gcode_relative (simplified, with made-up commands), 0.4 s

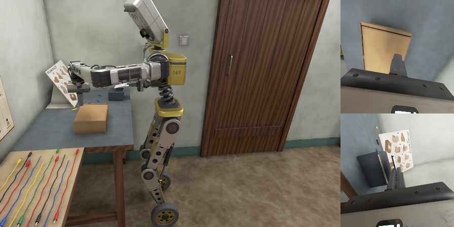R 221 -413 120, 99 10 0, 0 0 100, 0. L 482 95 167, 0 0 -100, 100 2 0, 0. Base. Camera 193 1317 657, -17 -89 -41, -99 16 5

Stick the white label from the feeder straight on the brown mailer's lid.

T1 G91 G1 X44.3 Y54.1 Z4.4 A0.1 B1.0 C0.8 S0.1
T2 G91 G1 X0.0 Y0.0 Z0.0 A0.0 B0.0 C0.0 S0.1
